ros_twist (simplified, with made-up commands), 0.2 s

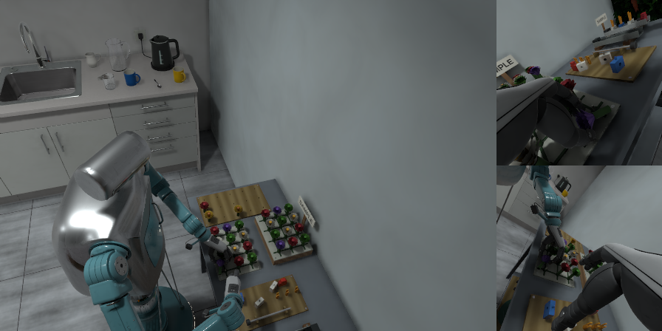R 412 -186 193, 5 25 -97, 19 95 26, 96, tips 15 -12 123, 21 106 124, 4 106 125. L 378 30 29, 10 -29 -95, -96 21 -17, 35, tips 15 -21 125, 21 -71 125, 4 -72 126. Base. Camera 343 -749 1424, 11 70 -70, 99 -9 6

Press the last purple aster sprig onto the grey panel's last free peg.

right_twist: {linear: {x: 0.000, y: 0.000, z: 0.000}, angular: {x: 0.00, y: 0.00, z: 0.00}}
right_gripper: {position: 0.096}
right_thumb: {thumb_x: 0.000, thumb_y: 0.000, thumb_z: 0.000}
right_index: {index_x: 0.000, index_y: 0.000, index_z: 0.000}
right_middle: {middle_x: 0.000, middle_y: 0.000, middle_z: 0.000}
left_twist: {linear: {x: 0.002, y: -0.010, z: 0.016}, angular: {x: 0.00, y: 0.00, z: 0.00}}
left_gripper: {position: 0.021}
left_thumb: {thumb_x: -0.003, thumb_y: 0.005, thumb_z: -0.001}
left_index: {index_x: 0.001, index_y: -0.005, index_z: -0.004}
left_middle: {middle_x: 0.000, middle_y: 0.000, middle_z: 0.000}
cmd_vel: {linear: {x: 0.000, y: 0.000}, angular: {z: 0.00}}
